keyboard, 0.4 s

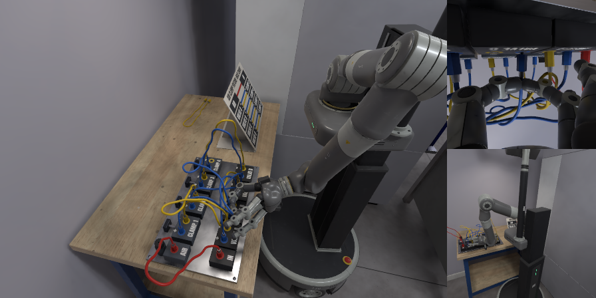R 8 652 472, -93 34 -12, 9 -11 -99, 0, tips 0 -11 160, 30 94 176, 0 9 161, -30 94 176. Base. Camera 747, -1 65 76, 100 2 0

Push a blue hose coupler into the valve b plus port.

> f3
